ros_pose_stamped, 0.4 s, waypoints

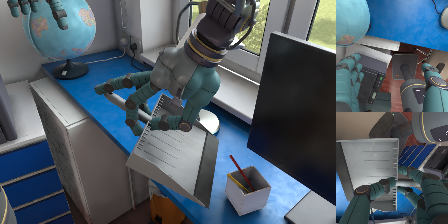R 498 -279 242, -20 42 -89, -39 80 46, 131, tips 0 2 219, 37 29 231, 0 161 208, -37 29 232. L 558 282 401, 0 0 -100, 0 -100 0, 202, tips 0 120 232, 37 -117 234, 0 -117 234, -37 -117 234. Camera 73 -682 706, 62 52 -59, 64 -77 0
right_pose: {position: {x: 0.4980, y: -0.2794, z: 0.2420}, orientation: {x: 0.218, y: -0.946, z: -0.233, w: 0.051}}
right_gripper: {position: 0.1312}
right_thumb: {thumb_x: 0.0000, thumb_y: 0.0018, thumb_z: 0.2187}
right_index: {index_x: 0.0368, index_y: 0.0286, index_z: 0.2315}
right_middle: {middle_x: 0.0000, middle_y: 0.1614, middle_z: 0.2084}
right_ring: {ring_x: -0.0368, ring_y: 0.0286, ring_z: 0.2315}
left_pose: {position: {x: 0.5585, y: 0.2819, z: 0.4009}, orientation: {x: -1.000, y: 0.000, z: 0.001, w: 0.001}}
left_gripper: {position: 0.2017}
left_thumb: {thumb_x: 0.0000, thumb_y: 0.1196, thumb_z: 0.2318}
left_index: {index_x: 0.0368, index_y: -0.1169, index_z: 0.2345}
left_middle: {middle_x: 0.0000, middle_y: -0.1169, middle_z: 0.2345}
left_ring: {ring_x: -0.0368, ring_y: -0.1169, ring_z: 0.2345}

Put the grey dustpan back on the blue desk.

right_pose: {position: {x: 0.5054, y: -0.1770, z: 0.2207}, orientation: {x: 0.141, y: -0.976, z: -0.165, w: 0.017}}
right_gripper: {position: 0.1166}
right_thumb: {thumb_x: 0.0000, thumb_y: 0.0195, thumb_z: 0.2054}
right_index: {index_x: 0.0369, index_y: 0.0184, index_z: 0.2281}
right_middle: {middle_x: 0.0000, middle_y: 0.1502, middle_z: 0.2165}
right_ring: {ring_x: -0.0369, ring_y: 0.0185, ring_z: 0.2281}
left_pose: {position: {x: 0.5590, y: 0.2818, z: 0.4007}, orientation: {x: -1.000, y: 0.000, z: 0.001, w: 0.000}}
